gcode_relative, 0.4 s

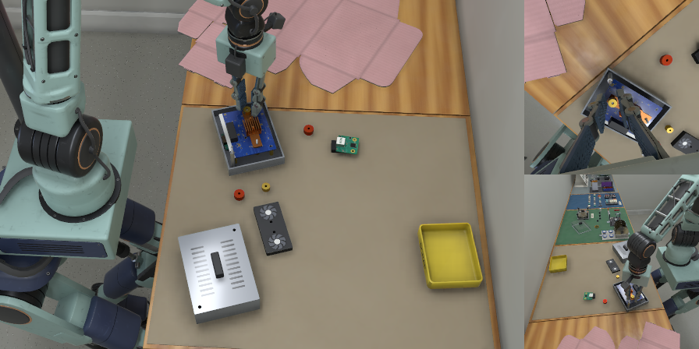R 326 221 62, 1 0 -100, 91 -42 0, 22. Base. Camera 417 -712 1176, -4 56 -82, 100 6 -1

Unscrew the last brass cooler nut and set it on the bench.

G91 G1 X-6.2 Y0.2 Z0.1 A0.0 B0.0 C49.5 S0.0
